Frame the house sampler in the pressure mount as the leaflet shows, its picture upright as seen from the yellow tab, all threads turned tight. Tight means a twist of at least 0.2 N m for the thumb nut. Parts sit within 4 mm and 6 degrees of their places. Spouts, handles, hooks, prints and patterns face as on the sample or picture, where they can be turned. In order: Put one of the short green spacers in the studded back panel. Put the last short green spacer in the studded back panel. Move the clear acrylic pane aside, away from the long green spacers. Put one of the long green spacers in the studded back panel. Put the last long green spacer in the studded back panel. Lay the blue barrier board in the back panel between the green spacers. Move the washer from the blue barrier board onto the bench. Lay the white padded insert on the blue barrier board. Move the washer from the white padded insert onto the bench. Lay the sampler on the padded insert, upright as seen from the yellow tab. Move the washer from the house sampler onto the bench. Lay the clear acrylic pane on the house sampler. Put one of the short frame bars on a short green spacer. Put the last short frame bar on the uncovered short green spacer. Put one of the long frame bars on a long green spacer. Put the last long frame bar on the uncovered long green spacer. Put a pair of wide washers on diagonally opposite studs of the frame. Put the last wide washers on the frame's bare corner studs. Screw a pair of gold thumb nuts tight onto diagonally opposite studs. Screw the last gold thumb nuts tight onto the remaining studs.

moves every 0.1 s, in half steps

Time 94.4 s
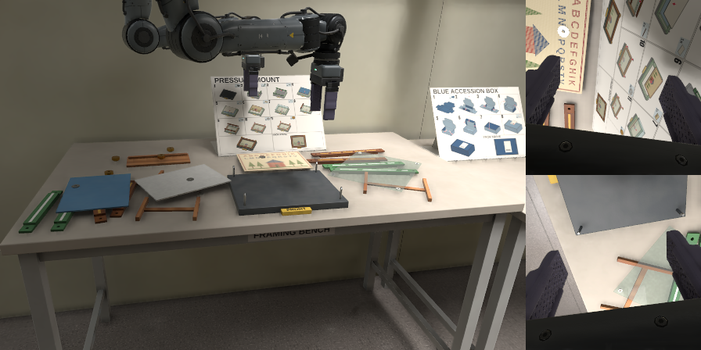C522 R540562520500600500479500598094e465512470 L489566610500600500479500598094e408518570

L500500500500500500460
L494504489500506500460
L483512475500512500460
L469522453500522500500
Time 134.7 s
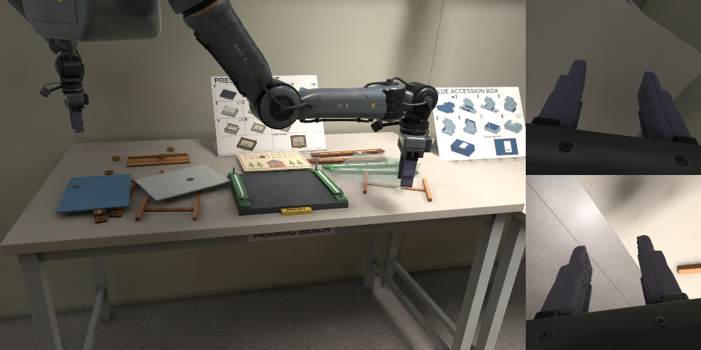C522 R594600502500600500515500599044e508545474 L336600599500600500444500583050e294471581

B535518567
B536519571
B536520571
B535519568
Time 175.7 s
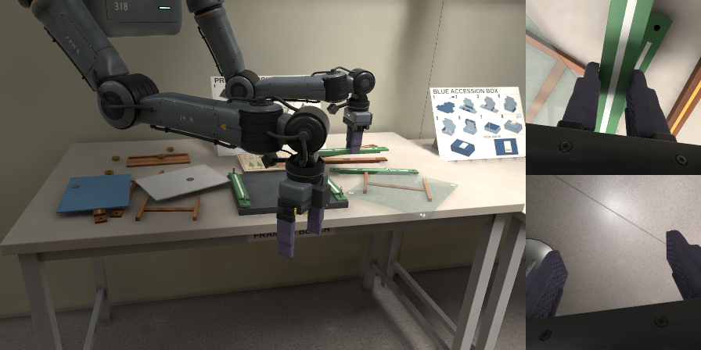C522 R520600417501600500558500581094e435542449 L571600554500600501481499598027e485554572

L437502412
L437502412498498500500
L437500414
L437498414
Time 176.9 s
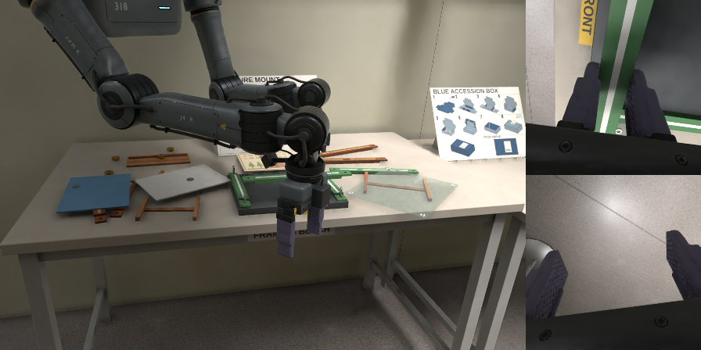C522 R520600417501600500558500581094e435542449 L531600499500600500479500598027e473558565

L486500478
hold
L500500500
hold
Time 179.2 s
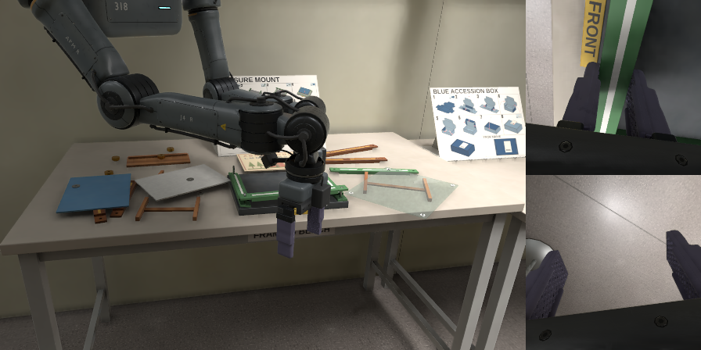C522 R520600417501600500558500581094e435542449 L530610497501600500479500598027e469558561

L495492497519500513500
L499494496514500508500
L500500498
L502502498
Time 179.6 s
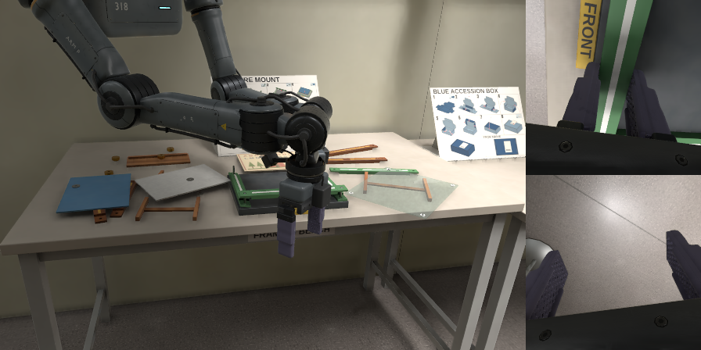C522 R520600417501600500558500581094e435542449 L530610497496599510479489597027e475557559

L504502497
hold
L504500497498500500500
L502504498487500498500
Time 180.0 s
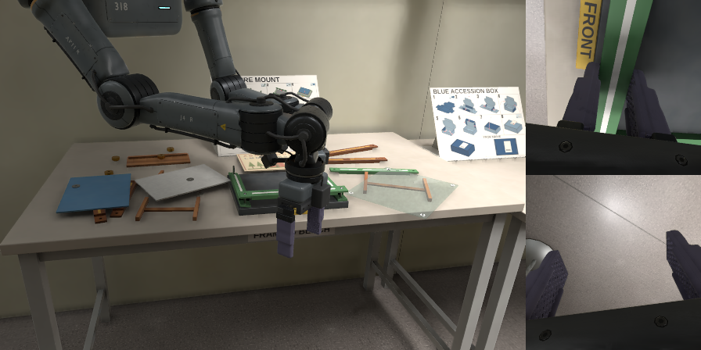C522 R520600417501600500558500581094e435542449 L530610498495599509479490597027e475557559

L500508498479500496500
L500506500485500497500
L500502500
hold
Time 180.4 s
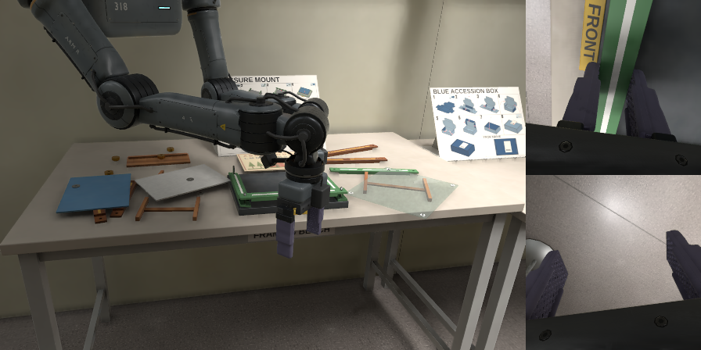C522 R520600417501600500558500581094e435542449 L530611497497600499479500598027e468558559

hold
L500510500
L500518498
L500518498
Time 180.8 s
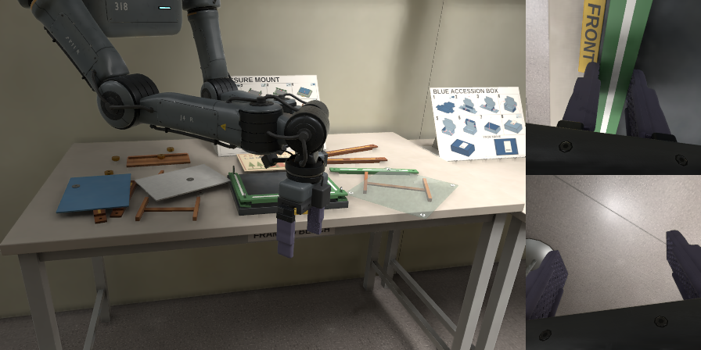C522 R520600417501600500558500581094e435542449 L530614497497600500479500598027e468558558

L500514498
hold
hold
hold
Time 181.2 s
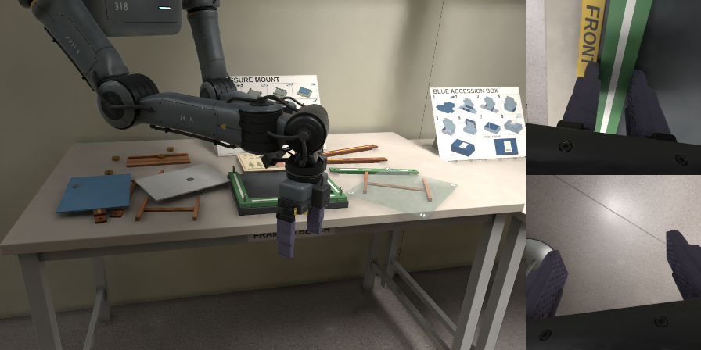C522 R520600417501600500558500581094e435542449 L530615497498600500479500598027e467558558

L500500498500500500513
hold
hold
hold
hold
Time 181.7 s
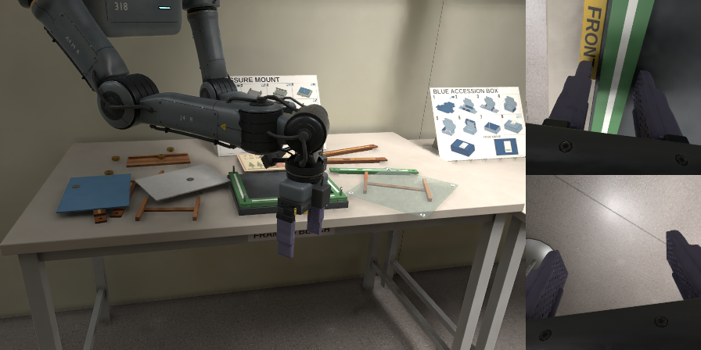C522 R520600417501600500558500581094e435542449 L530615497498600500479500598040e467558558

hold
L500500502
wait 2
L500484500
L502462502500502500500
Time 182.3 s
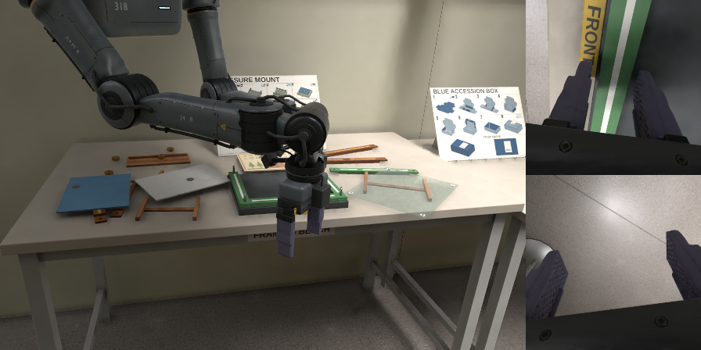C522 R520600417501600500558500581094e435542449 L530613497497600500479500598040e468558558

L510440508500512498500
L517428517499524496508
L530448529499542496500
L542476539501560496500
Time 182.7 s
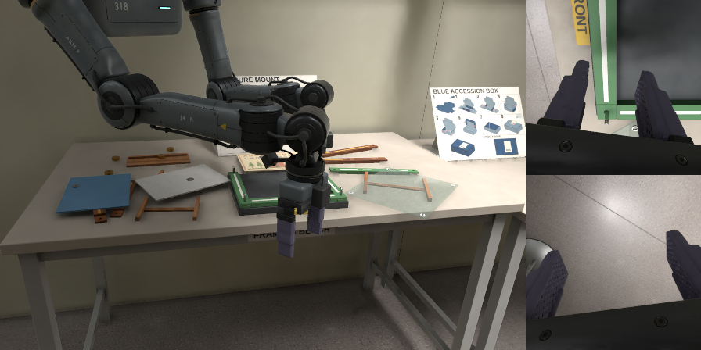C522 R520600417501600500558500581094e435542449 L535601502500600499504501600048e471558563

L545492545501566494500
L547496544501566492500
L545500545501568494500
L543502545501568494500
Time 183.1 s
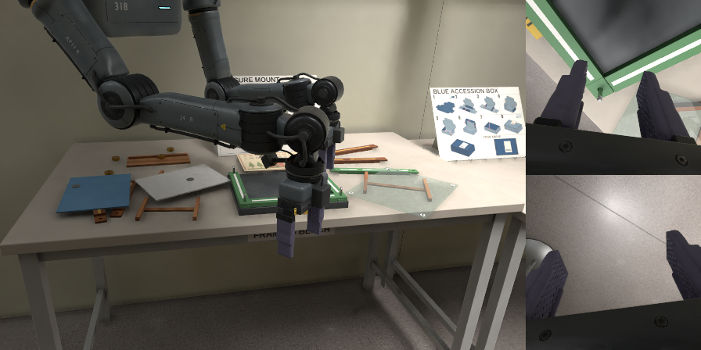C522 R520600417501600500558500581094e435542449 L545600512505600498554499584048e470559565

L539500546501566496500
L533500547502566500500
L527500550502566502500
L526500552505566503500
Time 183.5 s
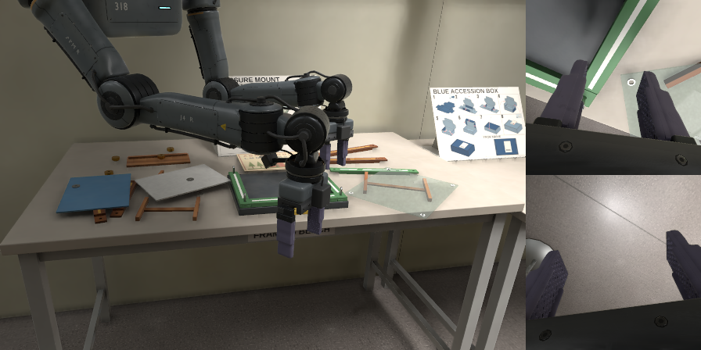C522 R520600417501600500558500581094e435542449 L552600523504600497589498546048e469559564

L524500553505566503500
L524500553505568503500
L525502550505568503500
L529500549504566501500
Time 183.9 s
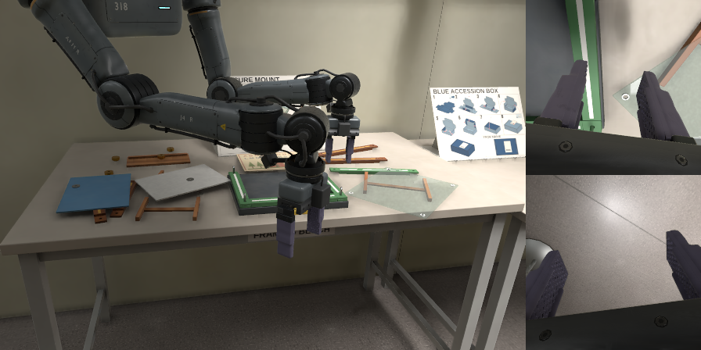C522 R520600417501600500558500581094e435542449 L558600535500600499600500496048e472558562

L532498551502566500500
L534500551500566500500
L533500547500566500500
L533500547502568500500
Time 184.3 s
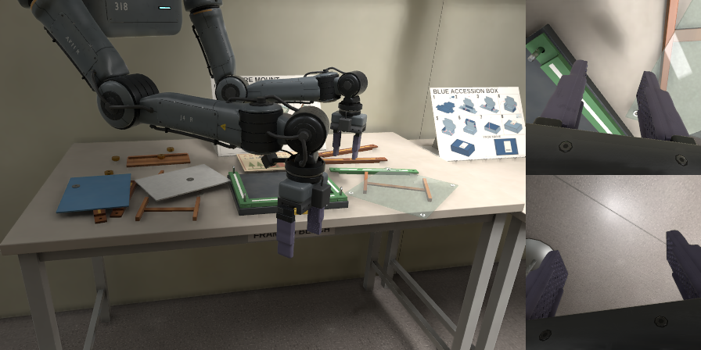C522 R520600417501600500558500581094e435542449 L564600545500600500588500452048e478556562

L533500549502568500500
L533500549500566500500
L533500549500566500500
L535498546500566500500
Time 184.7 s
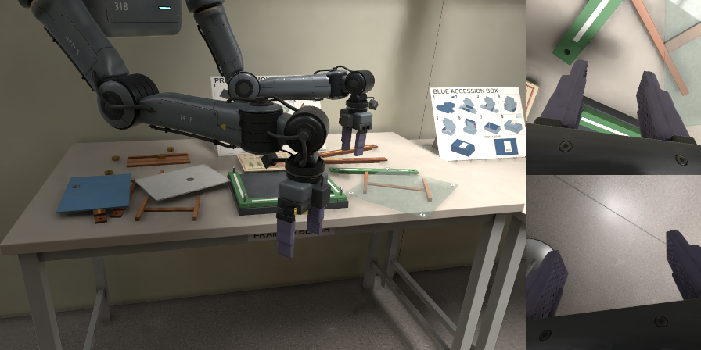C522 R520600417501600500558500581094e435542449 L572600556500600500552500415048e486553564

L535498546500566500500
L533500545500562500500
L523500536500548500500
L515500524500532500500
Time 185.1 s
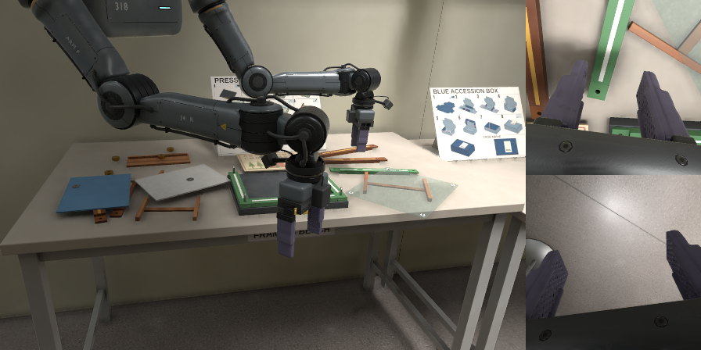C522 R520600417501600500558500581094e435542449 L579600566500600500506500400048e495549568

L508500511500516500500
hold
hold
hold
L498518500
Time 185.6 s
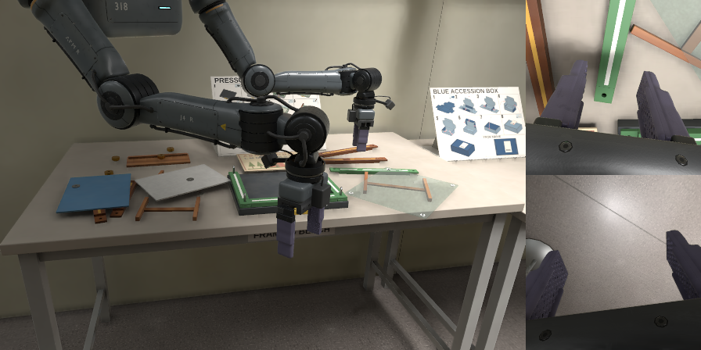C522 R520600417501600500558500581094e435542449 L580600567500600500502500400048e496548569

L500538500
L500558500
L500568502e495504540
L498564502500502498500
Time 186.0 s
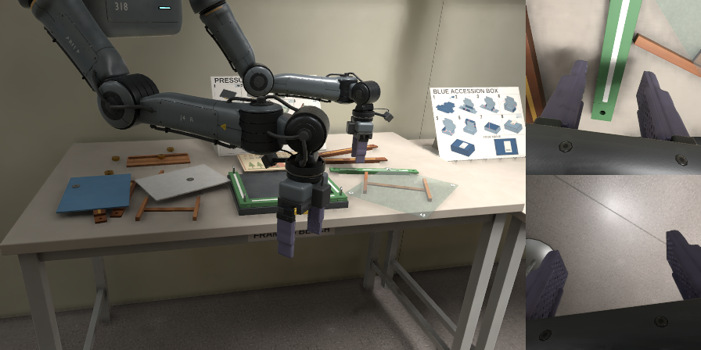C522 R520600417501600500558500581094e435542449 L580612567500600500502500400048e496549576

L498552500
L500534500
L500520500
L500510500
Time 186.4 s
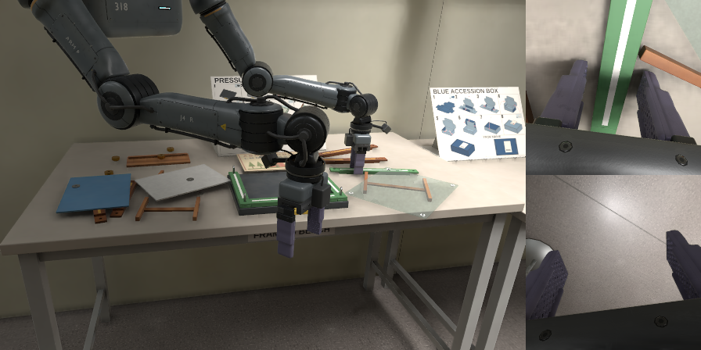C522 R520600417501600500558500581094e435542449 L580620567500600500501500400048e496548580

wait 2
L500500500500500500460
L500500500500500500460
L500500500500500500460
hold
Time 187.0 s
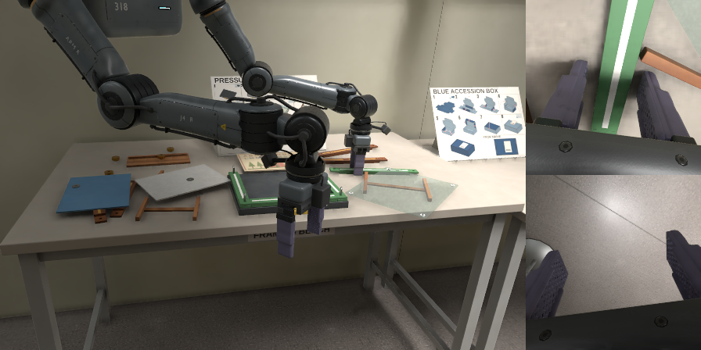C522 R520600417501600500558500581094e435542449 L579621567500600500501500400042e496548580

hold
L500500500500500500465
hold
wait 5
L502500510
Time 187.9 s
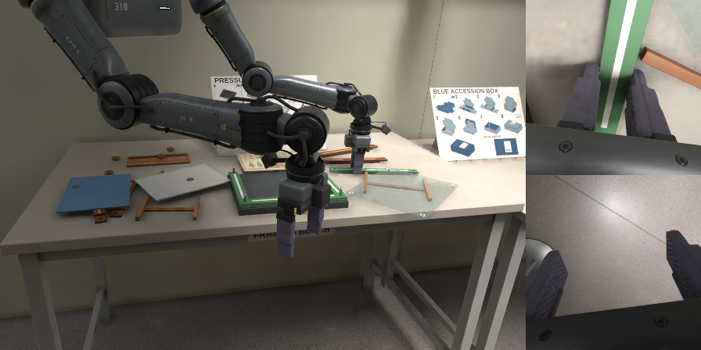C522 R520600417501600500558500581094e435542449 L579621567500600500501500400027e496548580

L506500523
L509500537
L512500543
L509500537
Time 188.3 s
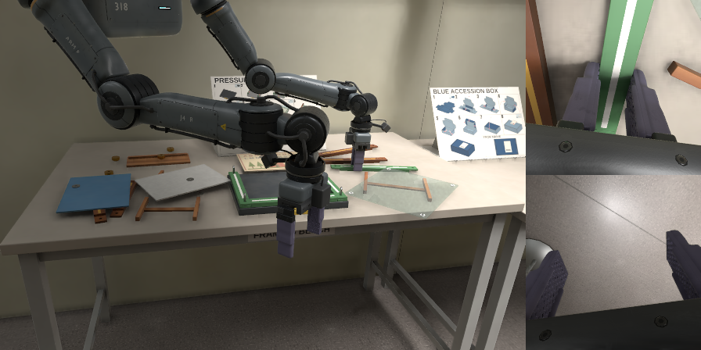C522 R520600417501600500558500581094e435542449 L581621574500600500501500400027e498547584

L507500527
L503500514
hold
hold
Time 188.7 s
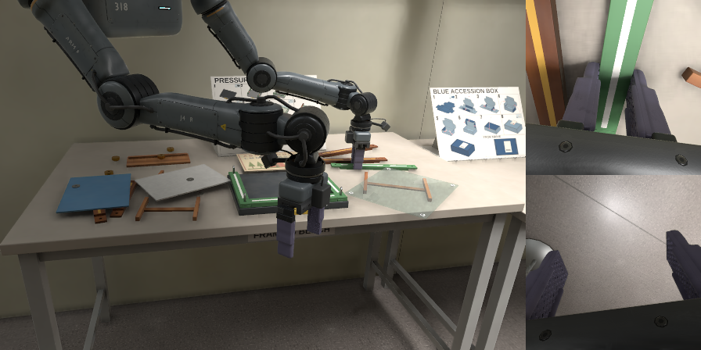C522 R520600417501600500558500581094e435542449 L582621578500600500501500400027e499546585

L500484500
L500466500
L502442498
L499426494
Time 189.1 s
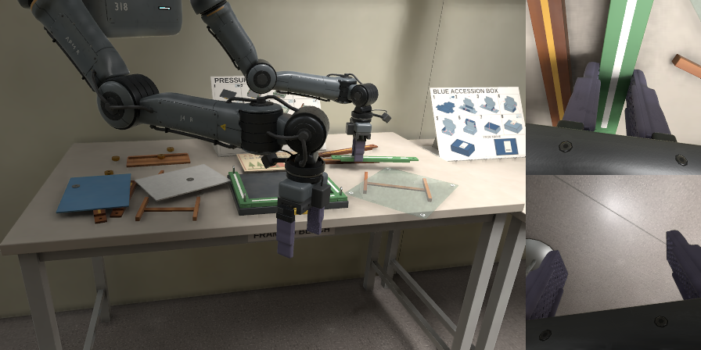C522 R520600417501600500558500581094e435542449 L582611577501600500501500400027e498547583

L491426475500502500500
L479438453500504502500
L470462434500506502500e473514432
L466486427500508502500
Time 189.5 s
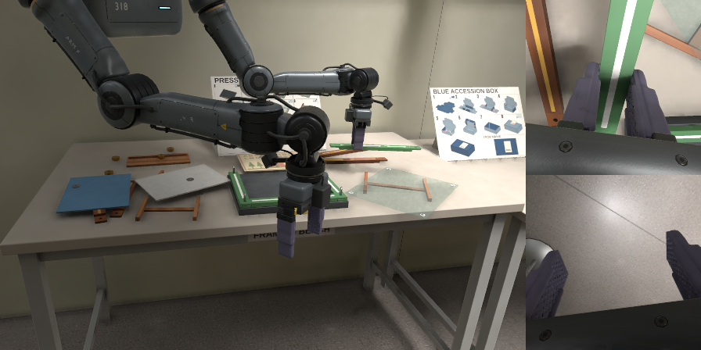C522 R520600417501600500558500581094e435542449 L577600566500600500498500400027e495549569

L473498440500506500500
L483500460500504500500
L493500483500502500500
L499500494
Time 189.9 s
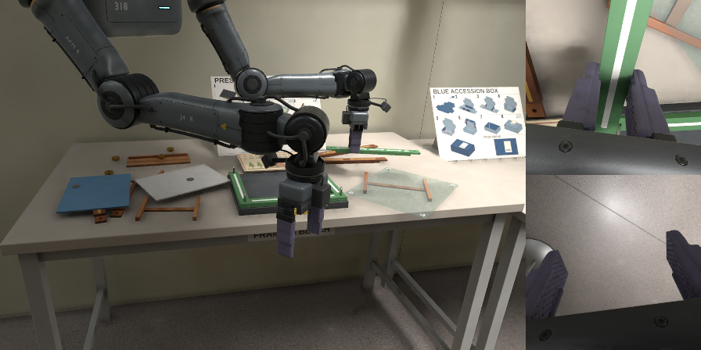C522 R520600417501600500558500581094e435541449 L574600559500600500495500400027e491551564

hold
hold
B499498501
B496491505
B493481509
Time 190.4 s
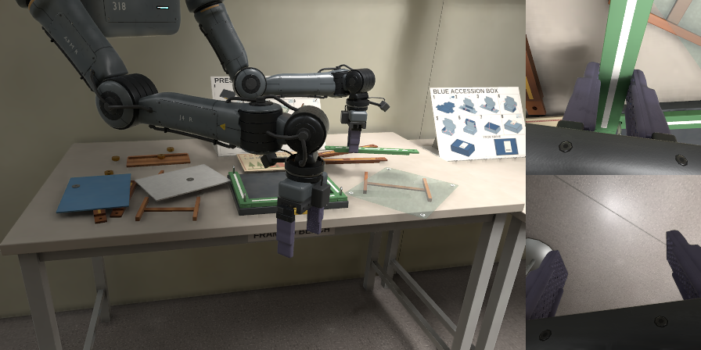C522 R519600417501600500557499582094e434541448 L572600559500600500496500400027e489551563

B489470514
B485461518
B482454521
B480448524
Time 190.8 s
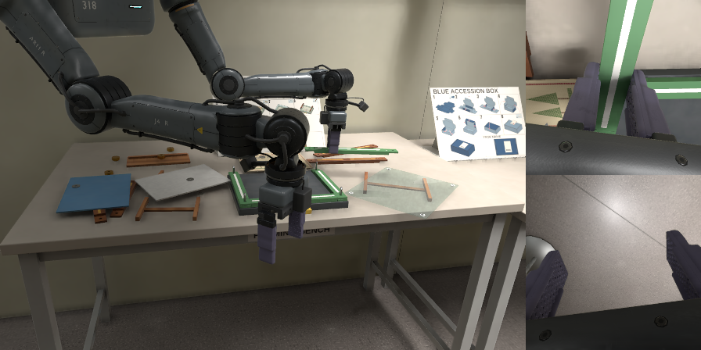C522 R510600411501600500552500585094e424541439 L554600557500600500502500400027e474551557

B479444527
B478441528
B478439528
B478439528
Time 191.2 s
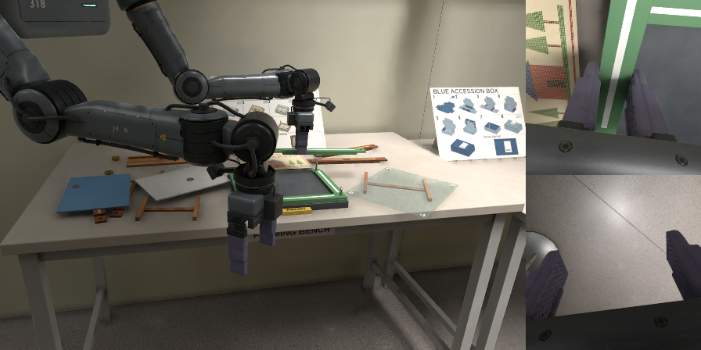C522 R497600403500600500545500589094e410541423 L528600551500600500511500401027e449551545

B479442527
B480446526
B482452523
B484458520
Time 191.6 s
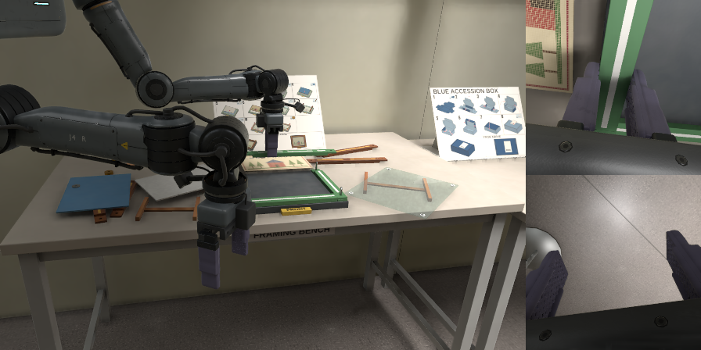C522 R486600394500600500538500593094e398541408 L506600545500600500518500402027e426551532

B487466516
B491476512
B495486507
B498495502
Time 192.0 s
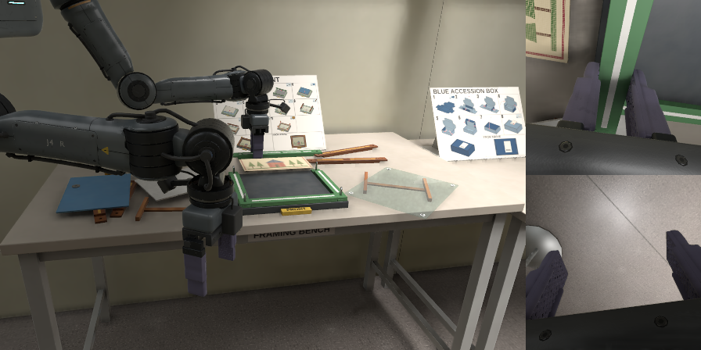C522 R482600390501600500535500594094e392541400 L497600542500600500522500402027e416551525

hold
hold
hold
hold
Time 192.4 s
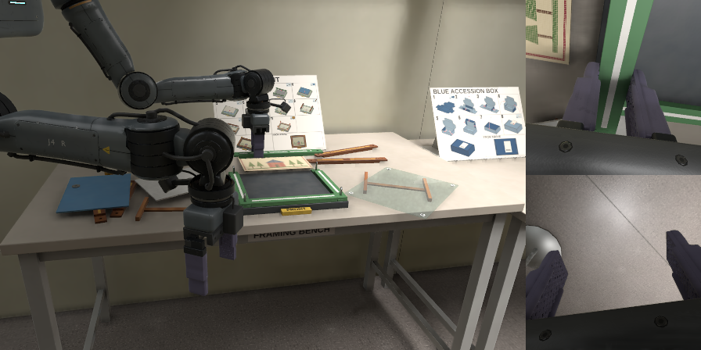C522 R482600391501600500535500594094e392541400 L497600542500600500521500402027e416551525

L500518502
L499536504502502502500
L497538505
L498530502
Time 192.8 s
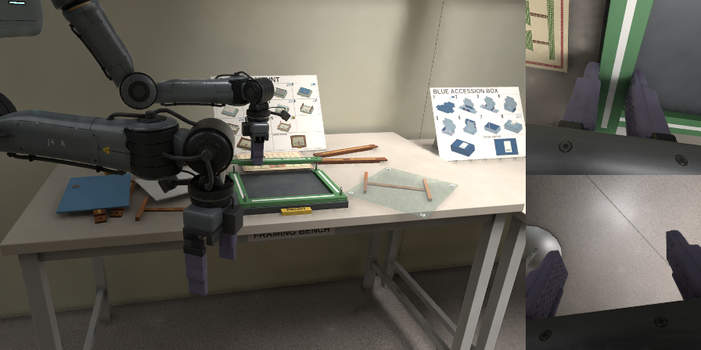C522 R482600391501600500535500594094e392541400 L497607543499600501520501402027e415551530

L500526500
L502522500
L498516500
hold
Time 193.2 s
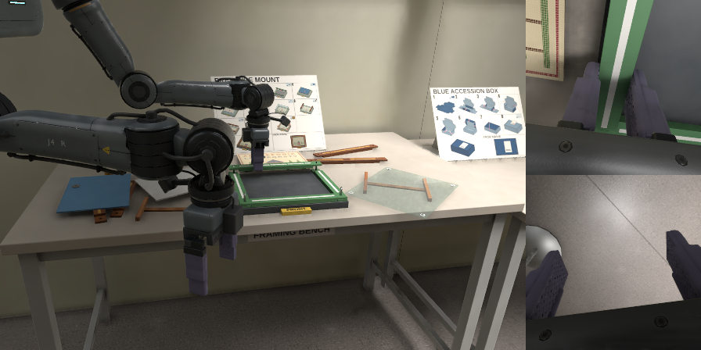C522 R482600391501600500535500594094e392541400 L497611543499600501521501402027e415551533

hold
L498500498
L498502498
L498512498
L498522500
L498522502
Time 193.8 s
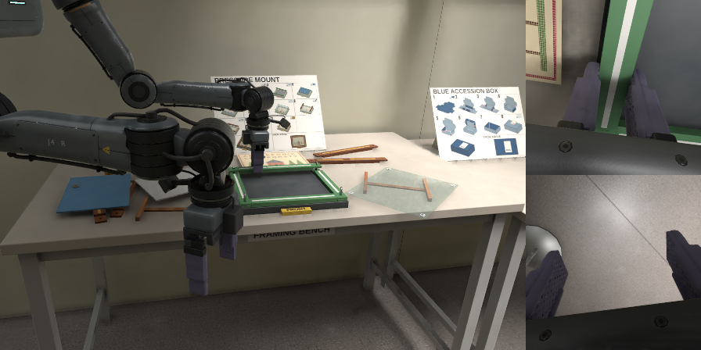C522 R482600391501600500535500594094e392541400 L497613543499600501521501402027e414551535

L498516500
L498510500
hold
hold
